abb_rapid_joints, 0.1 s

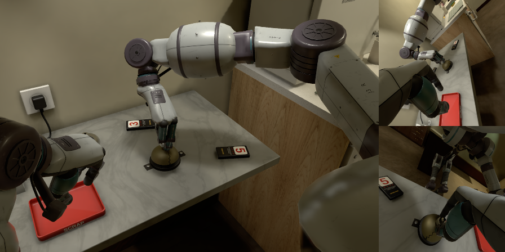R joints -38 135 65 77 136 -100 -123, 742 -307 75, 1 2 -100, -88 48 0, 9, tips 22 37 153, 24 77 154, 9 56 78. L joints 95 27 -34 119 71 -94 -17, 671 7 187, 32 -1 -95, -16 99 -6, 19, tips 21 -31 153, 22 -85 155, 9 -54 93. Torso joints 290. Camera 243 200 640, 51 -64 -58, -77 -64 2
T_ROB_R: MoveAbsJ [-37.7,135.4,65.0,76.8,136.0,-99.8,-123.5], vmax, fine, tool0;
T_ROB_R: g_MoveTo 8.9;
T_ROB_R: Set_thumb [22.2,37.2,153.1];
T_ROB_R: Set_index [23.5,77.3,154.3];
T_ROB_R: Set_middle [9.0,55.8,78.2];
T_ROB_L: MoveAbsJ [95.0,27.2,-34.1,119.4,70.8,-93.7,-16.9], vmax, fine, tool0;
T_ROB_L: g_MoveTo 18.6;
T_ROB_L: Set_thumb [21.0,-30.9,153.2];
T_ROB_L: Set_index [22.5,-85.2,154.7];
T_ROB_L: Set_middle [8.6,-54.5,92.9];
Set_torso [289.7];

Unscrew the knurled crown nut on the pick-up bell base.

T_ROB_R: MoveAbsJ [-37.6,139.8,64.5,77.6,126.3,-109.7,-144.9], vmax, fine, tool0;
T_ROB_R: g_MoveTo 0.0;
T_ROB_R: Set_thumb [22.7,50.7,149.3];
T_ROB_R: Set_index [25.4,64.8,150.6];
T_ROB_L: MoveAbsJ [94.9,27.2,-34.1,119.5,70.8,-93.7,-16.9], vmax, fine, tool0;
T_ROB_L: Set_thumb [21.1,-31.0,153.2];
T_ROB_L: Set_index [22.1,-85.0,155.1];
T_ROB_L: Set_middle [8.5,-54.7,93.0];
